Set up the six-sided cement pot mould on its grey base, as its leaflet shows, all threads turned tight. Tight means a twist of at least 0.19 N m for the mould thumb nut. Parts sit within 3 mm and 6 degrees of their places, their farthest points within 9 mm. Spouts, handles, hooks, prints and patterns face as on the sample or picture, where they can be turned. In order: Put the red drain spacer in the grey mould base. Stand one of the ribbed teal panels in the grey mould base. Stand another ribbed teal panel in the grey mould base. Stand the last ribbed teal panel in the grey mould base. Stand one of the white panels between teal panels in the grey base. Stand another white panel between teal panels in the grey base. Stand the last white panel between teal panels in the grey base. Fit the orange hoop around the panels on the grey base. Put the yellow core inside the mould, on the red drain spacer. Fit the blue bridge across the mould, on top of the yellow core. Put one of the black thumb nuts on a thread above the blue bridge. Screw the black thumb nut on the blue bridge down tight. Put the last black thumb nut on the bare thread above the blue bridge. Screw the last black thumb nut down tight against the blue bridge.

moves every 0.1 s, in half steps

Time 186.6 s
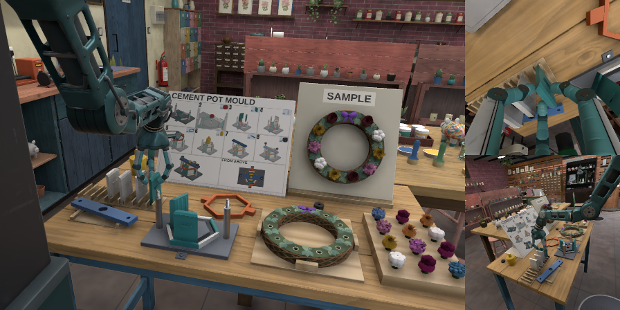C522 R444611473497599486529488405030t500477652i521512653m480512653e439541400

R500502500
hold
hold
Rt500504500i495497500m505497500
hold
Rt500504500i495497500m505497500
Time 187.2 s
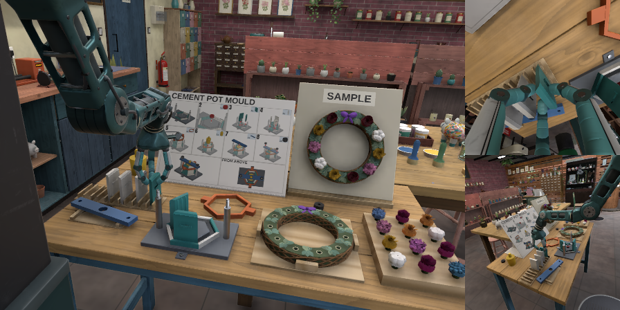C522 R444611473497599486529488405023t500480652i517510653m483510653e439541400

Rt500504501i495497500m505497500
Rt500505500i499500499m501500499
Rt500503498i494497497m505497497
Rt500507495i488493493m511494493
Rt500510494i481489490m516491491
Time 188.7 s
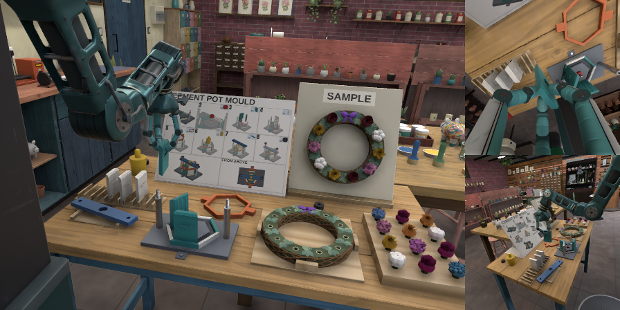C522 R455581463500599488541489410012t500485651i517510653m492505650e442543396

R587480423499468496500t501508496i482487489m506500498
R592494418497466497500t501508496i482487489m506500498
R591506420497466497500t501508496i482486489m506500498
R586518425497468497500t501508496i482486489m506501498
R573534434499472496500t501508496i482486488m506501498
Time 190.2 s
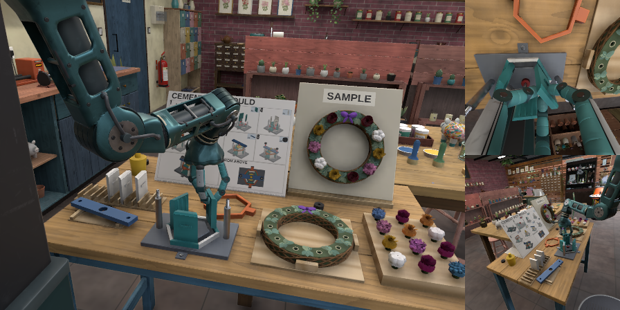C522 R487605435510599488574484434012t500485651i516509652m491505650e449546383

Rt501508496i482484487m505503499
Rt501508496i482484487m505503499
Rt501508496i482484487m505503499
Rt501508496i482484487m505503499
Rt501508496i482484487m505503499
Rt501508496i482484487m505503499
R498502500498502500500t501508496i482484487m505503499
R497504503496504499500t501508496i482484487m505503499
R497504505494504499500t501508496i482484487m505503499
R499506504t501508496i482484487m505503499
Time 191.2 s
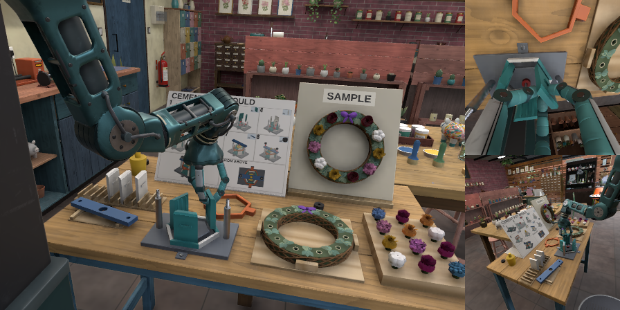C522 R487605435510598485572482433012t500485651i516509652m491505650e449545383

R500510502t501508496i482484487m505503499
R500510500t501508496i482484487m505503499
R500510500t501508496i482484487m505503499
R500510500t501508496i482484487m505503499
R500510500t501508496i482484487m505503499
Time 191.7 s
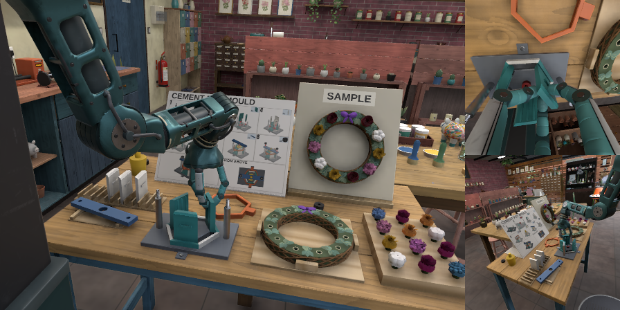C522 R487608436510598485572482433012t500485651i516509652m491505650e449545384

R500510500t501508496i482484487m505503499
R500510500t501508496i482484487m505503499
R500510500t501508496i482484487m505503499
R500508500t501508496i482484487m505503499
Rt501508496i482484487m504503499
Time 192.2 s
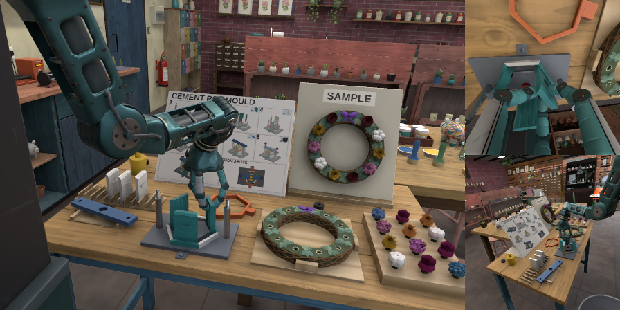C522 R487610436510598485572482433012t500485651i516509652m491505650e450545384

Rt501508496i482484488m504503500
Rt501508496i482484488m504503500
Rt501508496i482484488m504503500
R500500500t501508496i482484488m505503499
Rt501508496i482484488m505503499
Rt501508496i482484488m505503499
Rt501508496i482484488m505503499
R500500500t501508496i482484488m505503499
Rt501508496i482484488m505503499
Rt501508496i482484488m505503499
Rt501508496i482484488m505503499
Rt501506497i487489492m503502499
R500502500t500502499i496496498m501501500
R500504500t500499500i501500500m499500500
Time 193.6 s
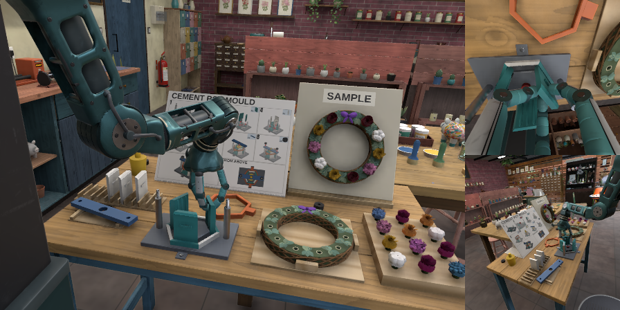C522 R487610436510598485572482433013t500485651i517510653m491505650e450545384

Rt500498500m499501500
Rt500498500i501501500m498501500
Rt500497500i501501499m497502500
Rt500497500i502501499m496502501
Rt500498500m496502501
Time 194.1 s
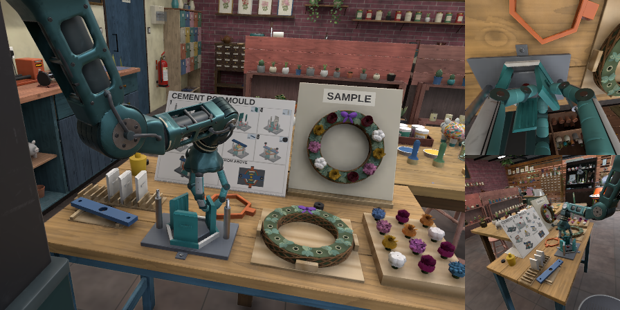C522 R487611436510598485572482433020t500481651i520511652m488507650e450545384

R500500498t500501500
Rt500500501i499500500m497502500
R500498500t500498501m495503501
Rt500497501
Rt500497501m496502502
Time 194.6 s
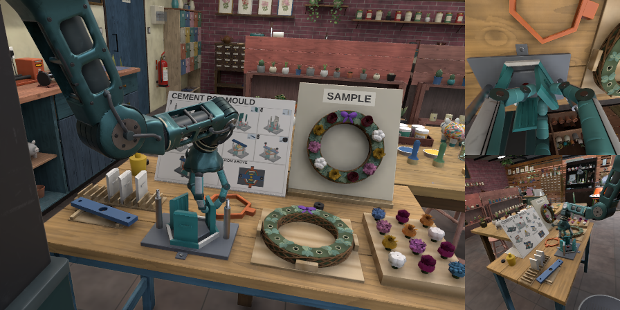C522 R487611436510598485572482433026t500479652i520511652m482510651e450545384

hold
R500496500
R500484500
R498468500
R487442507500498502500
R469424519498494502500
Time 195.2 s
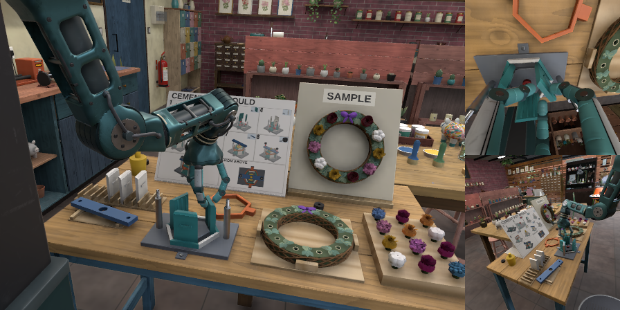C522 R486604436510598485572483433027t500478652i519511652m481511652e449545384

R439434540497484507500
R411460559498478509500
R392482569498474511500
R387494572499472513500
R385500573501472512500
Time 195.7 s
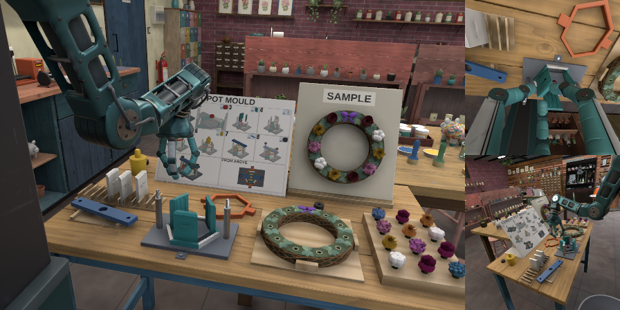C522 R463594451506599485585487449027t500478652i519511652m481511652e446544392

R387502572501474512500
R389502572501474512500
R391504571501474512500
R399514563503476512500
R412524557502478510500
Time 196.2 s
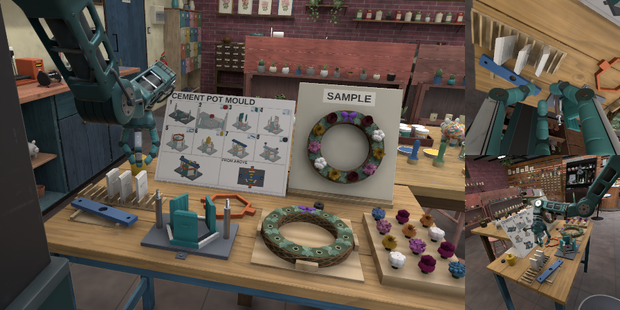C522 R435595469500599485595496470027t500478652i519511652m481511652e440537407

R437536541502484508500
R461540525501490506500
R482534512
R495522505
hold
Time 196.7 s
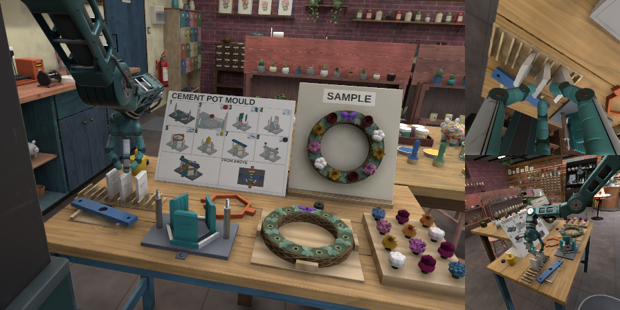C522 R425604475497599485598500478027t500478652i519511652m481511652e437532416

hold
hold
hold
hold
R502508500502500500500
R502516498
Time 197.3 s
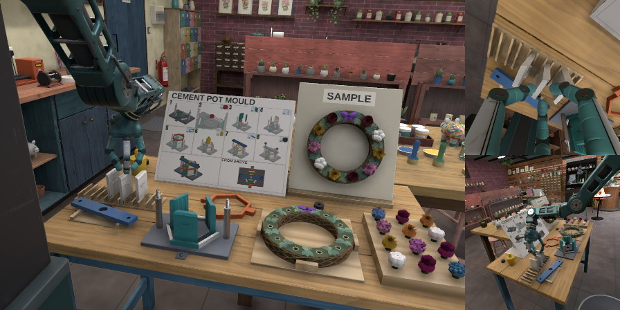C522 R425604475497599486598500478027t500478652i519511652m481511652e437532415

R500528498
R500532500
R500528500
R500518502
R500510500
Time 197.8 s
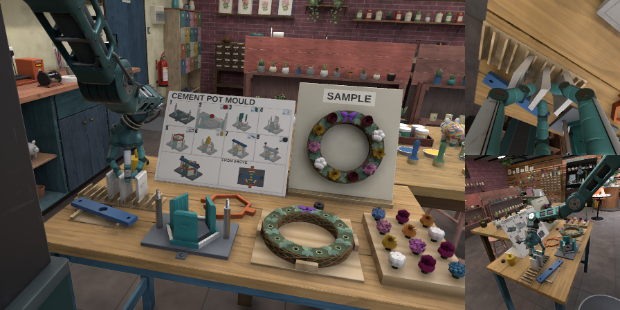C522 R425611475497599486598500478027t500478652i519511652m481511652e437531418

hold
hold
hold
Rt500505500i496498500m504498500
hold
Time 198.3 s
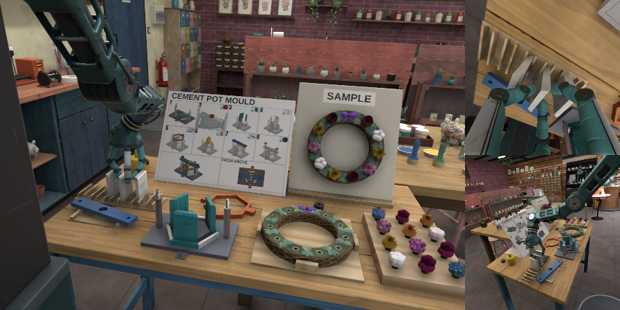C522 R425612475497599487598500478026t500479652i519511652m482511652e437531418

Rt500505500m504497500
Rt500505500i496498500m504497500
Rt500499500i496498500m501500500
Ri496497500
Rt500499499i495497499
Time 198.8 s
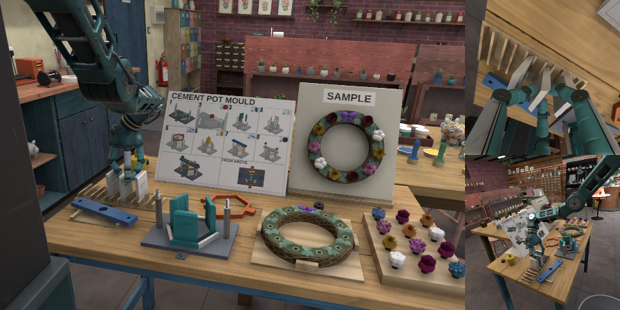C522 R425611475497599487598500478018t500481653i514508653m485509653e437531418

Rt500502499i499499499m502499499
Rt500508497i494497496m508495496
Rt500513495i489493494m514492493
Rt500515493i485491491m516491491
Ri487492492m513492492
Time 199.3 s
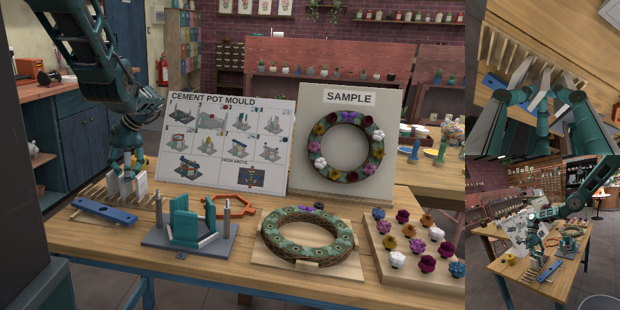C522 R425612475497599487598500478010t500482653i509505651m490506650e437531418

R500492500i489493494m510494494
R500480500i491493494
R500458500502500500500i491493494m509494494
R500436500506500501500i491493494m509493494
R502420498516496498500i491493494m508493495
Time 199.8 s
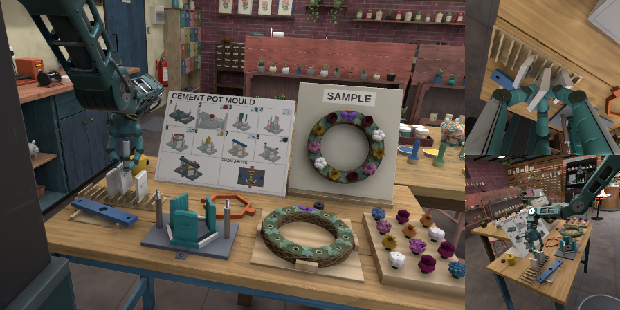C522 R425601475497599490598501478010t500482653i509505650m491505650e437534413

R504414491526490496500i492492494m508493495
R508414482536476494500i492492494m508493495
R514418472543456490500i492492494m508492495
R519432467547444483500i493491495m508492495
R521452467552442476500i493491495m507492495
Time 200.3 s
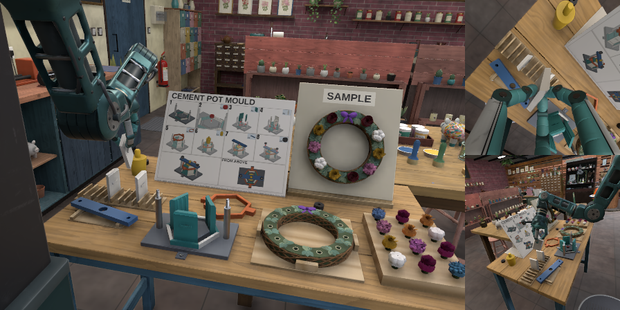C522 R428581471503596527599494511010t500482653i509505651m491505651e436543396

R521470467553442470500i493491495m507492495
R521480465549442464500i493490495m507491495
R521486465544444459500i493490495m507491495
R523490466539446454500i494490495m506491495
R525494466532446450500i494490494m506491494
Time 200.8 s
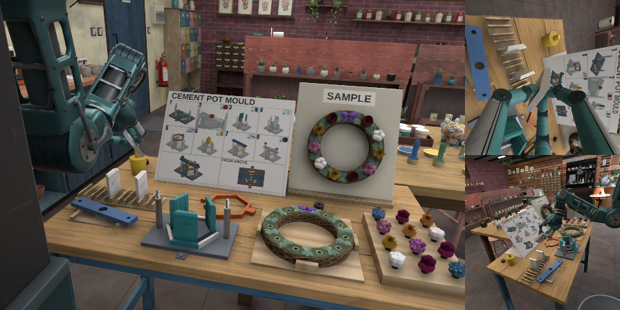C522 R434576463509574566574450546010t500482653i509505651m491505651e433549374

R525496464520444444500i494490494m506491495
R525498464511444440500i494490494m506491495
R527498463503446440500i495490495m505491496
R527500463499448439500t500516492i495490495m505491495
R527500463499448439500i495489495m505491496
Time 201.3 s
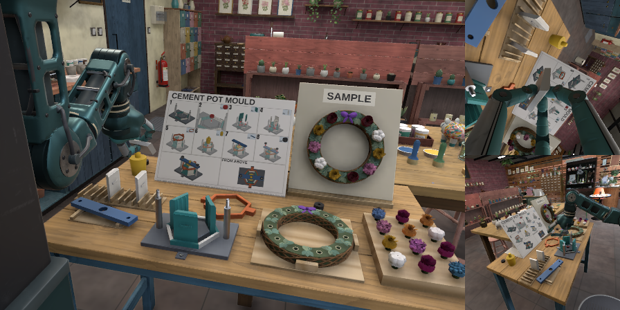C522 R441575453510564576511424564010t500482652i509505650m490506650e431549361

R527500463495448440500i495489495m505491496
R529500463489450441500i495489495m505491496
R527500465483450442500i496489495m504491496
R526500468474450448500i496489495m504490496
R526498470467450452500i496489496m504490496
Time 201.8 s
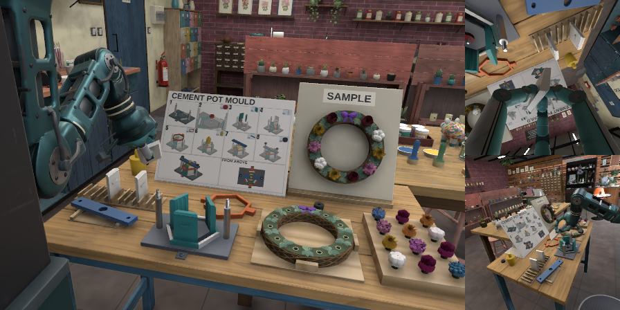C522 R448575444508571570446444563010t500482652i510505650m490506651e431548353

R524498472464448457500i496489496m504490496
R524498472463448461500i496489496m504490496
R524498472460448466500i496489496m504490496
R523498472459446472500i496489496m503490496
R521500475458444477500i496489496m503490496
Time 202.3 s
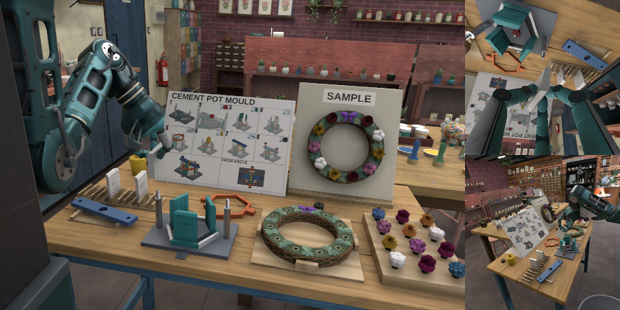C522 R455575436504589545409485538010t500482652i510506651m490506651e431549357

R523504474460440478500i496489495m503490496
R524510470463436482500i496489495m503490496
R524520468468434485500i496489495m503490496
R526534468472430486500t500517491i496489495m503490496
R521552473479440488500i496489495m503490496
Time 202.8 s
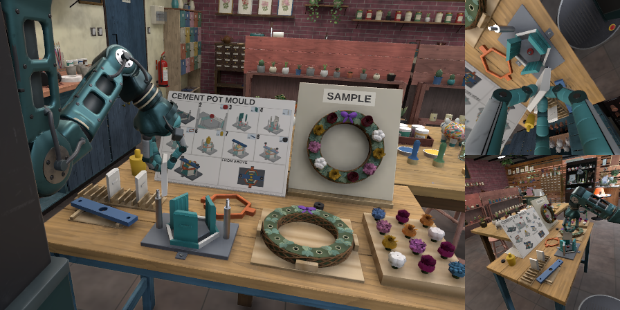C522 R461581428501598517402504482010t500482652i510506650m490506650e430549355

R514566480487460495500i496489495m503490496
R506574490491480498500i496489496m503490497
R502574498496492499500i496489496m503490497
R500570500i496490496m503490496
R500560498506500499500i496489496m503490496
